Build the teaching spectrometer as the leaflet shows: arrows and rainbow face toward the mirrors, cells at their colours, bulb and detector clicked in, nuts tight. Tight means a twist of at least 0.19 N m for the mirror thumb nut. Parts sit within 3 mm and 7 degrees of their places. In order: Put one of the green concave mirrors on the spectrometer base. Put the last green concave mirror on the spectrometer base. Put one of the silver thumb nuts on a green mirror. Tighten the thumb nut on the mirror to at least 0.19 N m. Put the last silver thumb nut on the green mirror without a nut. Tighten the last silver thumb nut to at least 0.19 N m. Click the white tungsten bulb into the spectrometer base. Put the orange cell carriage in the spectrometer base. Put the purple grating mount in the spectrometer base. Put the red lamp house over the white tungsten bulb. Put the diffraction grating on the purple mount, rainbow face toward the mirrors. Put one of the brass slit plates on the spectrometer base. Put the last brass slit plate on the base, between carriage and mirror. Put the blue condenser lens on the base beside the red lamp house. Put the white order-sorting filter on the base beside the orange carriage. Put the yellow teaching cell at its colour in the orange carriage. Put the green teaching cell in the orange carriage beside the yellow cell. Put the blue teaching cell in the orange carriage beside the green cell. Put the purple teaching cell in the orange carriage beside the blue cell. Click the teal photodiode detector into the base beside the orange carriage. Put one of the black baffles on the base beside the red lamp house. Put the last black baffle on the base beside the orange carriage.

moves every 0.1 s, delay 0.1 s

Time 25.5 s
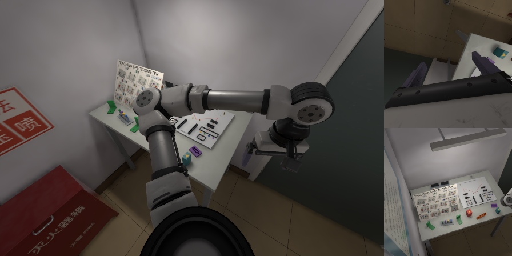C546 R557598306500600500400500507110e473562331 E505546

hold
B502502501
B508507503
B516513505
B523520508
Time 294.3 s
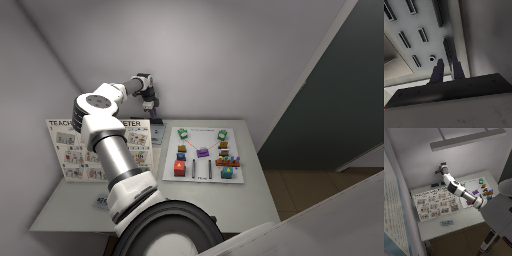C548 R443643402500600500505500600021e439562316 E480548

R500518500
R499516499500500500479
R500510499
hold
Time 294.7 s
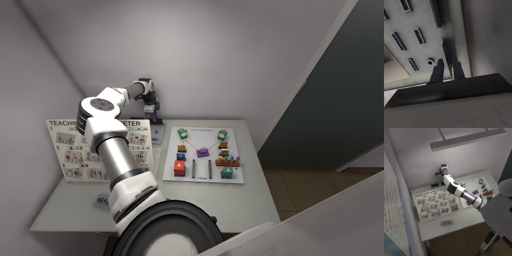C548 R443650402500600500505500600021e439565316 E480548

hold
hold
hold
R500498500
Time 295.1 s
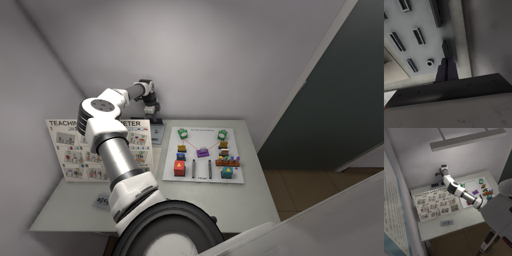C548 R443650402500600500506500600003e439565316 E480548

R500492500
R500484500
R501475498500501500500
R504469494500504500500
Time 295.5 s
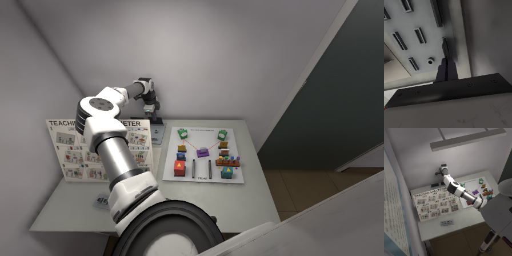C548 R443646402500600500506500600003e439561315 E480548

R511466486499510500500
R518468477499516500500
R527475466500521499500e483475474
R533483457500525499500e476488470
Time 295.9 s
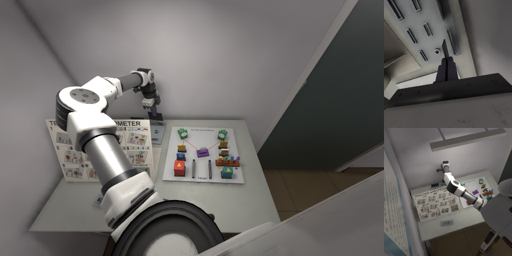C548 R449632394500600500524500597003e434550307 E480548

R537491453500527499500e476497471
R538497451499528499500e477505474
R539499451499528500500e481505478
R539499451500528500500e486502481
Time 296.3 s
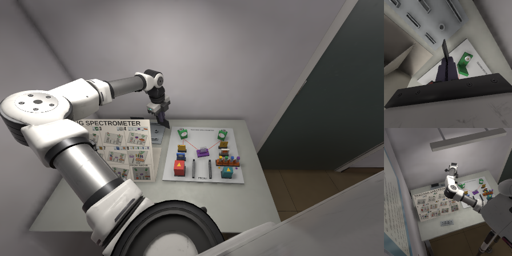C548 R465629374500600500560500580003e425549295 E480548

R539500450499529499500e486510484
R539500450499529499500e489510488
R539500451500528499500e494503492
R539501450500528499500
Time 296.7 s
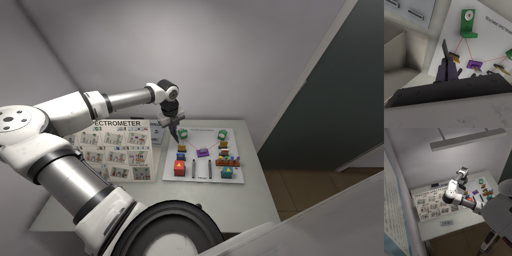C548 R482628353499600500588500548003e421551289 E480548

R539505451499528499500
R537511454499527499500
R531520462499522499500
R523527471500516500500
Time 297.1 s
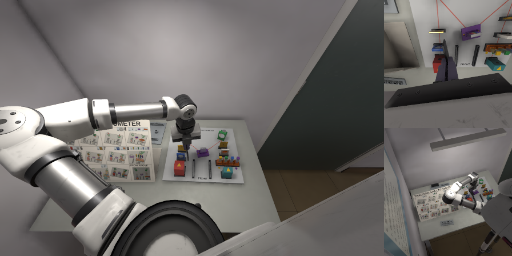C548 R498632333500600500600500510003e422552292 E480548

R513526483500509500500
R505520492500504499500
R502512497
R501506499
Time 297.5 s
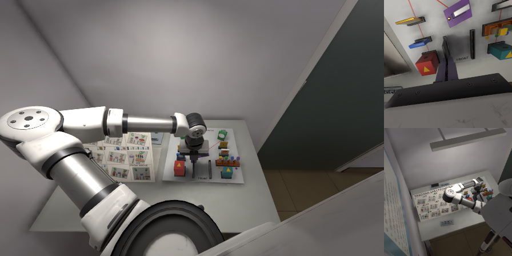C548 R503642326500600500600500498003e423557295 E480548

hold
hold
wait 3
R499501500500500501500
R498503500500500502500
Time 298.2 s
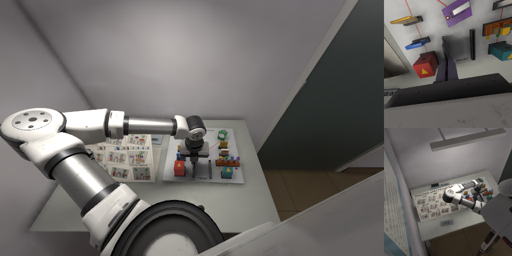C548 R503643326500600500600500498003e423557296 E480548

R498505501500501503500
R498506501
R499506500
R500506499
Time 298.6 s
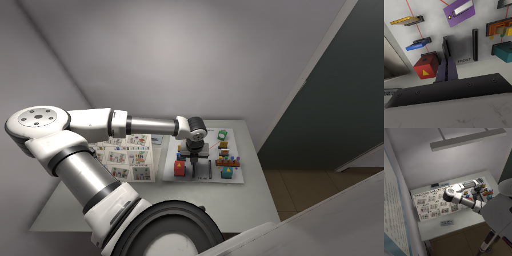C548 R502645326497600500600503497003e424557298 E480548

R500506500
R500500500
hold
hold
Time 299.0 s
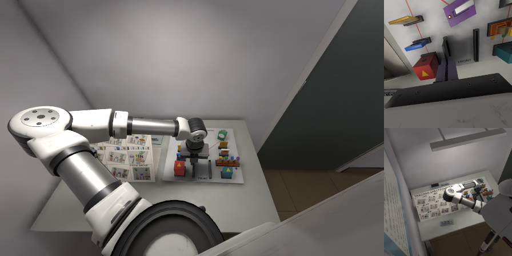C548 R502645326497600500600503497003e424557298 E480548

hold
hold
hold
R501500500
R501499500499500501500
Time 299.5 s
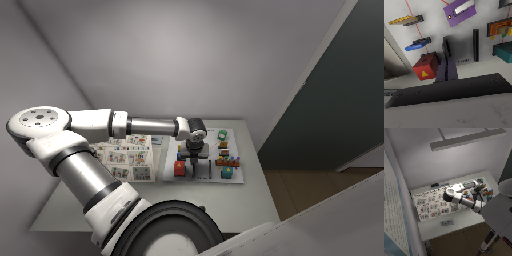C548 R502645326497600500600503497003e424557298 E480548

hold
R500502500
R500505499
R500506499
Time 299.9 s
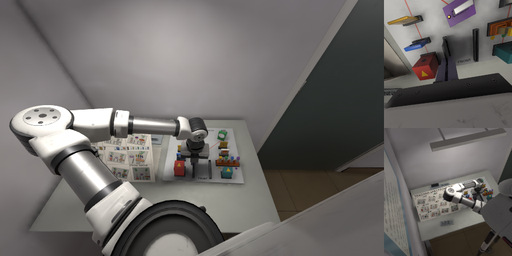C548 R503646326497600500600503497003e424558299 E480548

R499506500
R500506500
R500506500
R499506499
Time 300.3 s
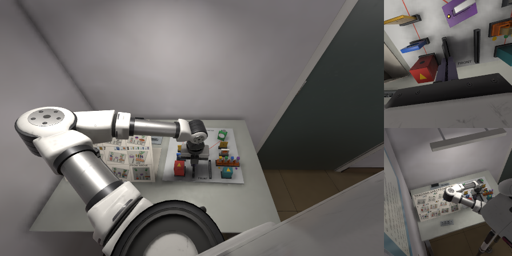C548 R503649326497600499600503497003e425559300 E480548

R499505499
R499504499
R499504500
R500500500500500500500
hold
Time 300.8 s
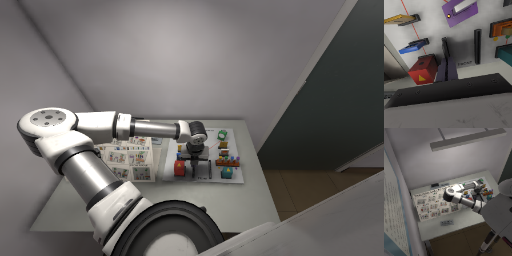C548 R503650326497600500600503497003e424560300 E480548

hold
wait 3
R500501500500500500511
hold
R499501500499500500500
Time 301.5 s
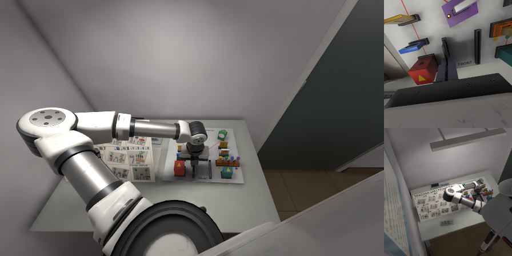C548 R503649326497600500600503497003e425560299 E480548

hold
R500499500
R500494500
R500487500
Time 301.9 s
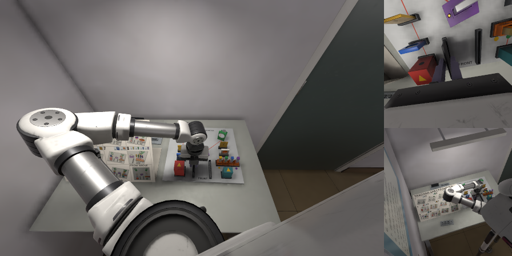C548 R503649326497600499600503497014e424559299 E480548

R500483500
R500484500
R500490500
hold
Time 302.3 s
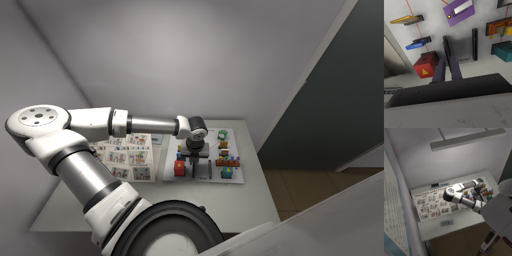C548 R503643326497600500600503497014e424555297 E480548

hold
hold
Re504490501
Re510476501
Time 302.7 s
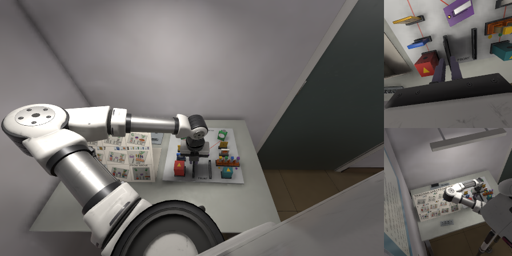C548 R503643326497600499600503497014e425554297 E480548

Re514469501
Re515468500
Re517469500
Re514476500
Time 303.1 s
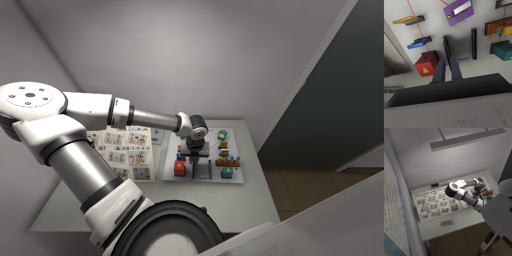C548 R503643326497600499600503497014e431540298 E480548

hold
hold
R497492506501499500507e493506495
R493485515501497500500e485512491
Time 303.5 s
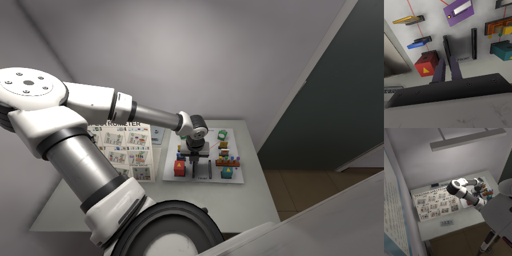C548 R502641327497600500600503498014e432538297 E480548

R486487529500492500500e480528494
R480493542500487500500e479540499
R475498551500481500500e488532503
R473500554500477500500
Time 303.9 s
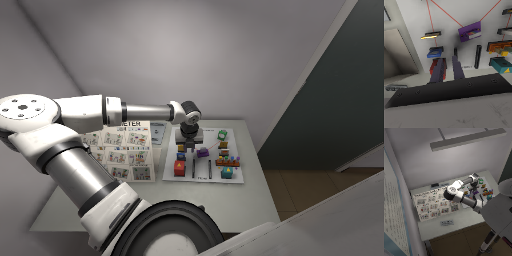C548 R494637344498600499599502517021e425551296 E480548

R472500555500476500500
R471500554501476500500
R466501552501475500500
R463501550501475500500
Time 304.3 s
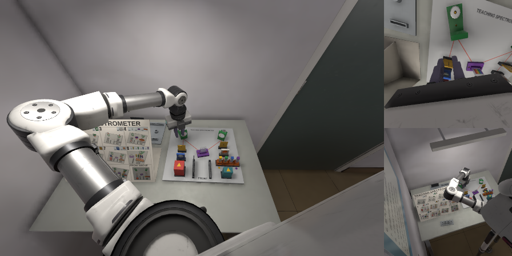C548 R481637367499600499586502551021e427555300 E480548

R458501546501475501500
R454500541501475501500
R449500536501475500500
R446500532501476500500
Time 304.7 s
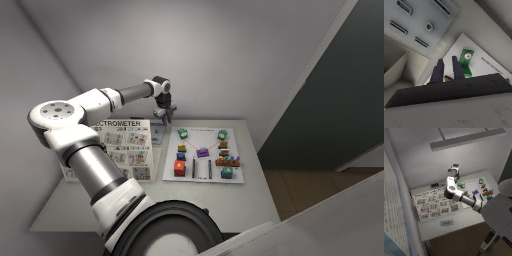C548 R461637384500600499561501579021e428559304 E480548

R444500527501476501500
R443500525501475501500
R442501523501475501500
R444501522501477501500
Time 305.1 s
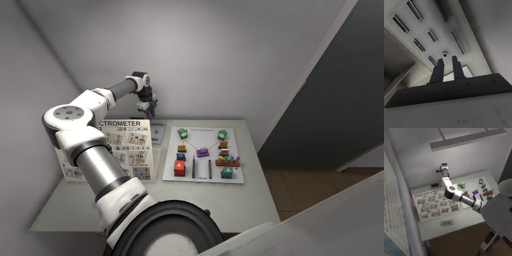C548 R436637395500600499529501596021e430564307 E480548

R456501518501483501500
R468503513501489501500
R474504511501492501500
R477504510501494501500
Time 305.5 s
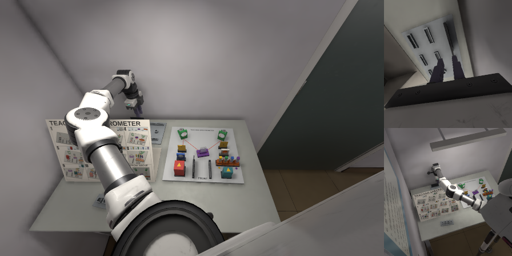C548 R420638401501600500509500600021e435570313 E480548

R482508508501496501500
R488512505
R494510503
R497505501
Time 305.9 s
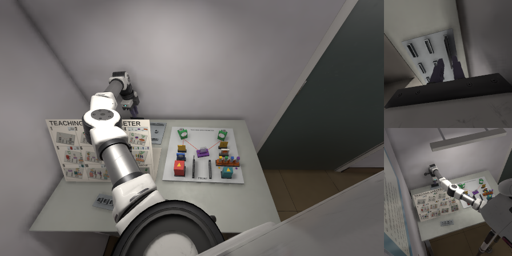C548 R415642403500600500506500600021e438574317 E480548

hold
hold
hold
R501508501500499500500
R502517501
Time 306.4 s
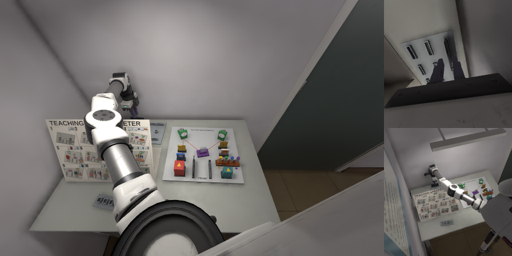C548 R415642404500600501506499600021e439575317 E480548

R501520501
R500518500500500500479
R500510500
hold
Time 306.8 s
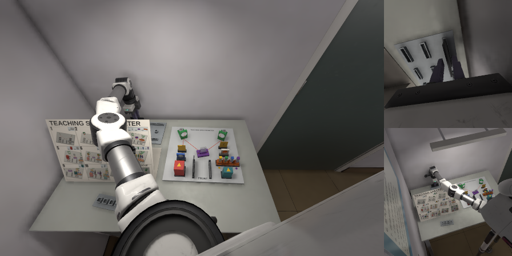C548 R415650404500600500505500600021e440579318 E480548

R500500500
hold
hold
R500499500
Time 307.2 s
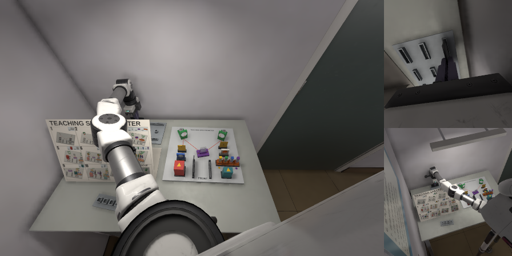C548 R415651404500600501505499600003e440579318 E480548

R500492500
R500483500
R503472498500501500500
R509464494500504500500
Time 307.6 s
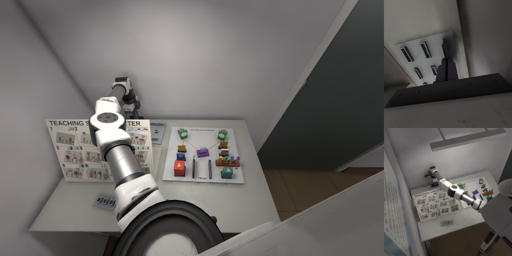C548 R415646404500600501505499600003e438575317 E480548

R520463486500509500500
R532467477499513499500
R542477469499517499500
R548486465499520499500
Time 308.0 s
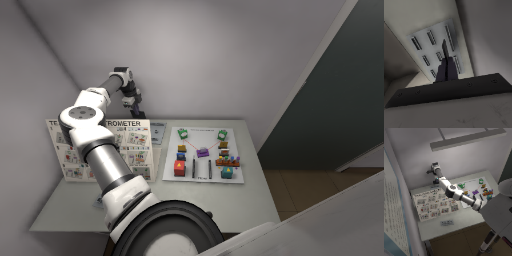C548 R426631397499600500520500598003e429561305 E480548

R552494462499522499500
R553498462499522499500
R552499462500522499500
R552499462500522499500
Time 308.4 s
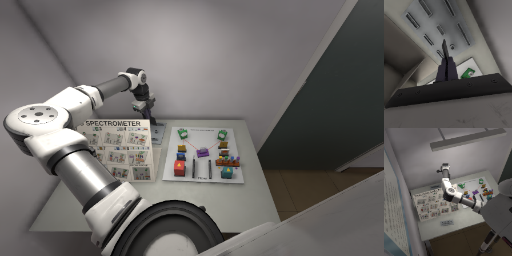C548 R448629380499600500550500587003e423553294 E480548

R553499462499522499500
R553500462499522499500
R553500463499522499500
R553500462499522499500e501500502
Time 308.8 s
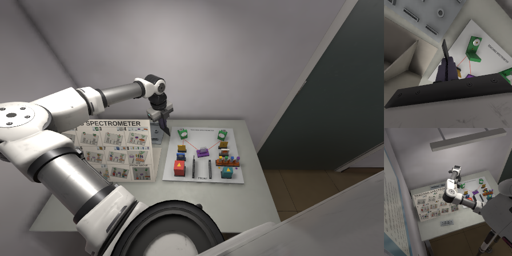C548 R470628364499600500575500566003e423548291 E480548

R553500462500522499500e499515507
R553500463500522499500e502514511
R552500463499522500500e509504516
R552500462499522500500
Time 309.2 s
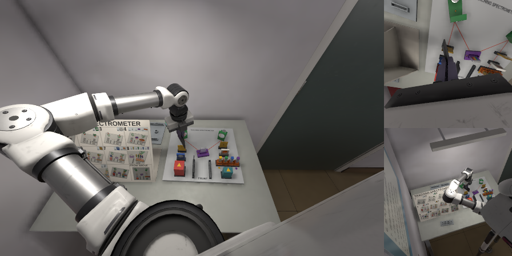C548 R493629348500600500592500538003e424552295 E480548

R552503462500522499500
R550508464500521499500
R544518468499517500500
R535528474499513500500
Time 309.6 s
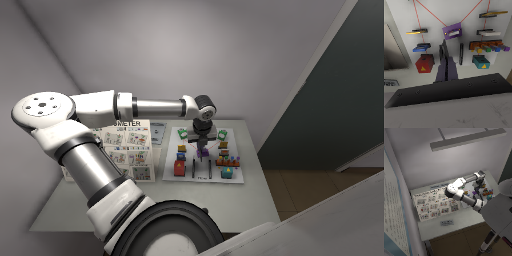C548 R515631332499600500600501507003e433552307 E480548

R521528484500507499500
R509521493
R502512498
R501506500500500500500
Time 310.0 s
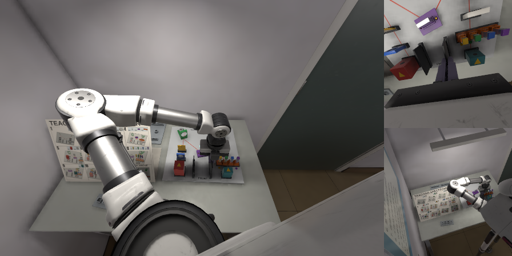C548 R523642326500600500600500498003e438557313 E480548

hold
hold
hold
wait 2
R500501499
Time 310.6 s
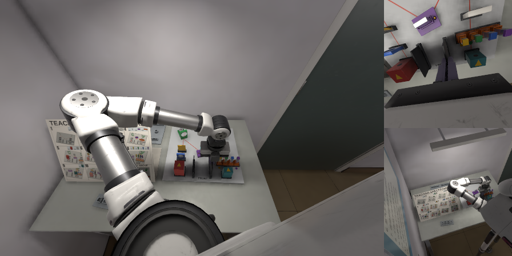C548 R523643327500600500600500498003e438557313 E480548

R499504498499501500500
R499505498
R499505498
R499505498499500500500
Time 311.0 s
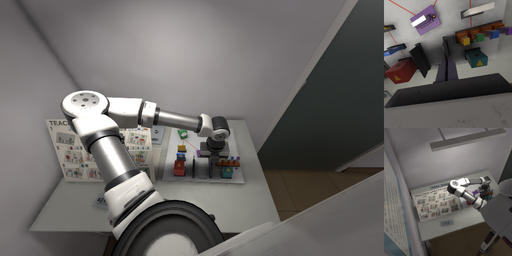C548 R523644326500600499600500498003e438558314 E480548

R500506499
R500506501
R500506501
R500500500
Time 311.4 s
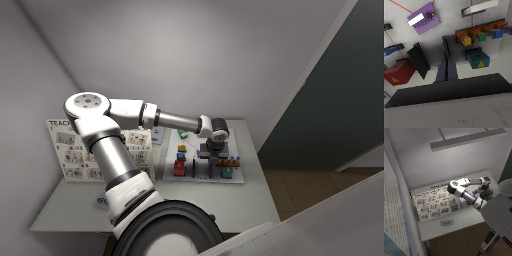C548 R523646326500600497600500497003e438560314 E480548

hold
hold
hold
hold
hold
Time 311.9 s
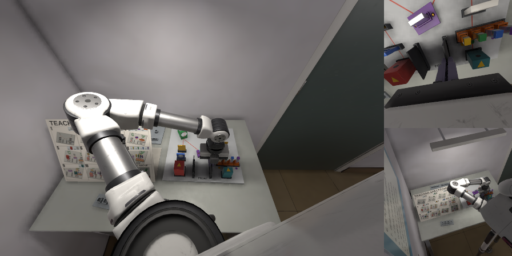C548 R523646325500600498600500498003e438559314 E480548

hold
R500503501
R500505501
R500507501
R499509500
R500499499
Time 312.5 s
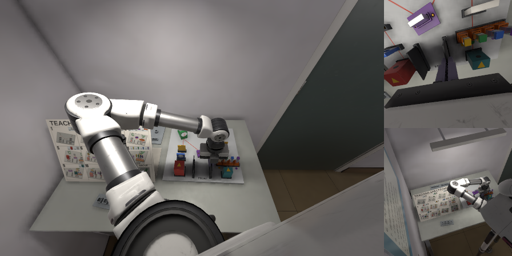C548 R523647326500600498600500497003e438560315 E480548

hold
hold
R500500500
hold
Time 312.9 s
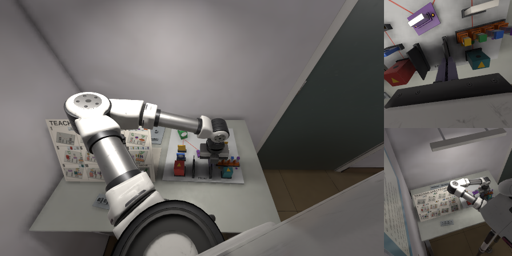C548 R523646326500600498600500498003e438560314 E480548

hold
R500495500
R500490500
R499491500
R500496500
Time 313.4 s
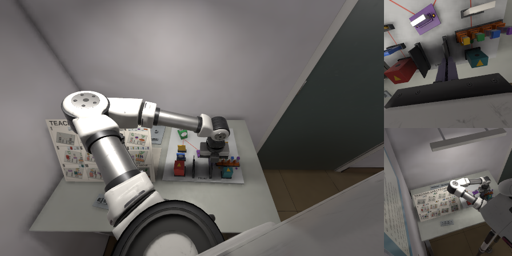C548 R522643326500600498600500497003e438558313 E480548

R500499500
hold
hold
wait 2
R500496500501500501500
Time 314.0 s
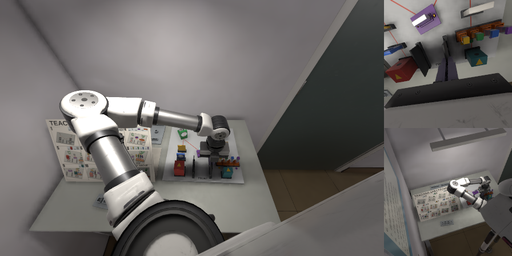C548 R522643326500600498600500498003e438558313 E480548

R500493500
R501496500505500500500
R501501501508500499500
R500504501507500499500
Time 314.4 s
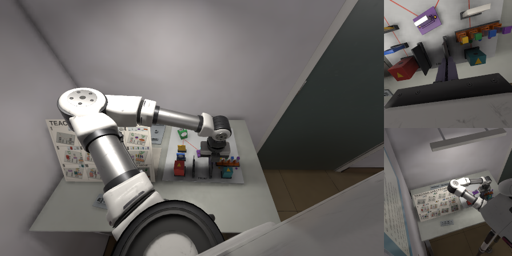C548 R523642326499600505600501497003e438555313 E480548

R500504500505499500500
R500503500
R500502500501500500500
hold
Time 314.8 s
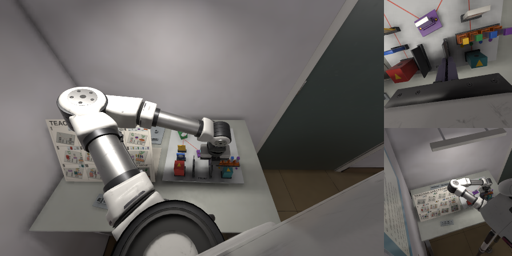C548 R523643326499600510600501498003e438555313 E480548

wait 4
R500501500
R500503499
R500505499
R500506500501501500500
